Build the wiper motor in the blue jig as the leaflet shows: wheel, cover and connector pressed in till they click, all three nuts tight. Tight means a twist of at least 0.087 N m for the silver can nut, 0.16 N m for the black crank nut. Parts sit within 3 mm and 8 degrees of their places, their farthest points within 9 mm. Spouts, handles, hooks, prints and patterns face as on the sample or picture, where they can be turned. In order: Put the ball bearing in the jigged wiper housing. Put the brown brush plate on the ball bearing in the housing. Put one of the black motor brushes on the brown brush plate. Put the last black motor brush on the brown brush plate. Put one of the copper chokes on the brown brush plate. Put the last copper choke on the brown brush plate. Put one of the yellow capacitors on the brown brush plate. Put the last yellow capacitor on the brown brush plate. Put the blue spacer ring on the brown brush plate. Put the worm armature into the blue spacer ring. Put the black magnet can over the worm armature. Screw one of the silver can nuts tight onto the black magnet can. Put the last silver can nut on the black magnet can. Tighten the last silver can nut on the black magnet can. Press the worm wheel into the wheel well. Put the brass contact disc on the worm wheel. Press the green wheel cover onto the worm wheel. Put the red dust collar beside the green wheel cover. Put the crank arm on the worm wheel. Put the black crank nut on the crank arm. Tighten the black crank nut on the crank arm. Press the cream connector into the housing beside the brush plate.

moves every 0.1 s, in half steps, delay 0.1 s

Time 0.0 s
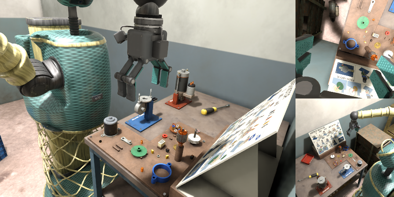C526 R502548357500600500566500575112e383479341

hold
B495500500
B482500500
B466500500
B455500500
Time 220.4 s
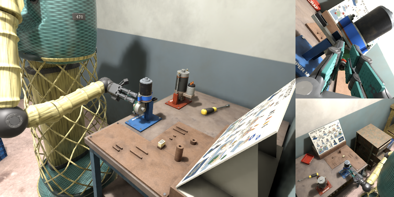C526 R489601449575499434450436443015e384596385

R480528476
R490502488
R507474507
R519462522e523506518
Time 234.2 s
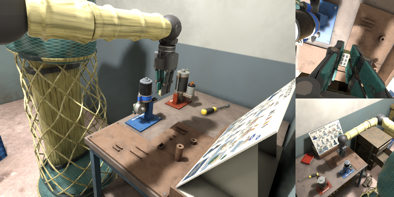C526 R520570427500600499576499435015e437504341

R490460626e574490553
R490478618e569502557
R488500605e558514553
R489532573
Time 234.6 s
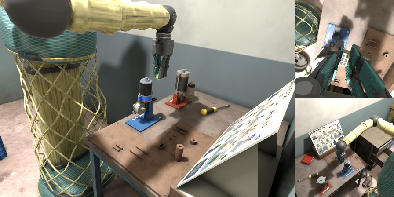C526 R518565453500600499576500435015e451504352

R491558539
R492566513
R494564499e491538503
R495562495e488538500
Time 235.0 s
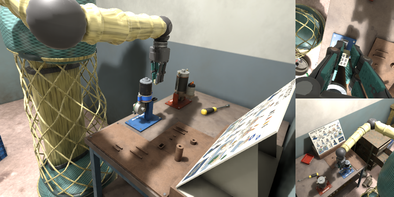C526 R516578457500600500576500435015e453511356

R495560495e488536500
R495550495
R497538495
R498520498
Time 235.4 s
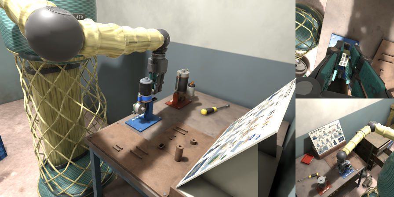C526 R515589457500600500576500435015e451517356

R500506500
hold
hold
R500510500498502500500
R500520500
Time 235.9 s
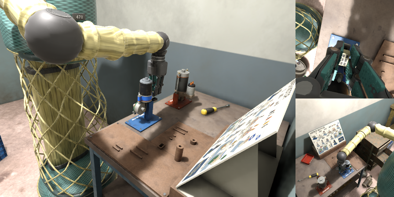C526 R515590456500600500576500435015e451518356

R500520502500502500500
R500514500
R500512500
R500516500
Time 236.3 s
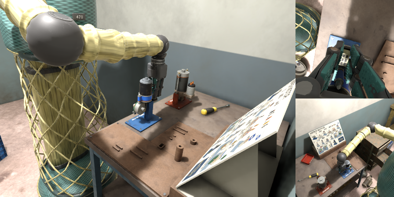C526 R515593456500600500575499434015e451519356

hold
hold
hold
hold
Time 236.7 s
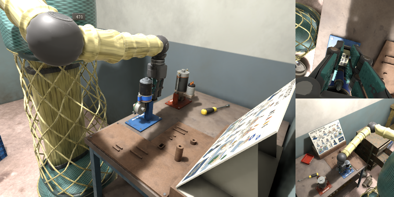C526 R515593456500600499575499434015e451519357

R500516500
R500522500
R500526500
R500530500
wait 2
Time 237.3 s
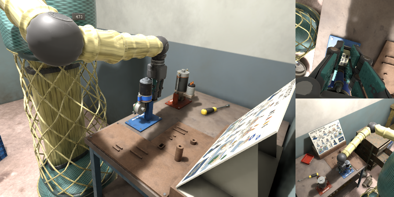C526 R515595457500600499575499434015e451520357

R500516500
R500510500
R500502500e498508502
R500498500
R500496500
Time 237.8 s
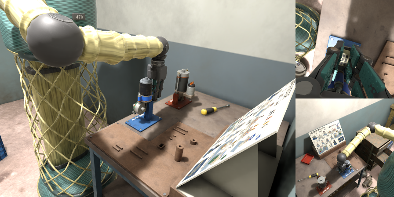C526 R515595457500600499575499434015e451521357

hold
hold
R500498500
R500500500500500500510
R500500500500500500506
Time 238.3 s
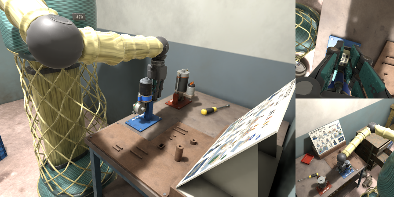C526 R515595456500600500575500434019e451520357

hold
hold
R500498502
R500488502
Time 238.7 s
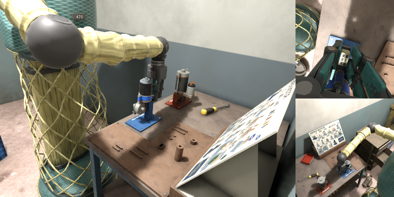C526 R515594456500600500575500434021e451520357

R500474502
R504454503
R507438507
R515424519e523466510
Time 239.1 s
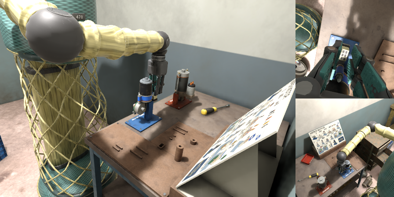C526 R516585457500600500575499434021e452515356

R522416528500500500540e529464517
R522416526500500502540e531460520
R519422522500500502540e528458517
R512442514500500500540e518468511
